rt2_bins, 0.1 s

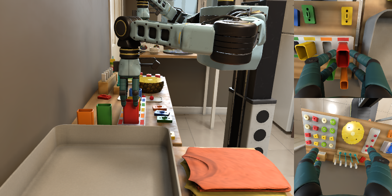R 327 -361 285, 0 0 -100, 0 100 0, 112, tips 19 -66 131, 19 66 131, -19 66 131, -19 -66 131. L 449 235 120, -1 -1 -100, 16 99 -1, 27, tips 19 21 130, 19 -22 131, -19 -22 131, -19 21 131. Base. Camera 523 1014 367, -15 -94 -29, -99 16 1

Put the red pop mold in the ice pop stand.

0 128 128 128 128 128 128 0 128 128 128 128 128 128 128 128 128 128 128 128 128 128 123 128 128 128 228 128 128 128 128 128 128 128 128 128 128 128 128 128 128 128
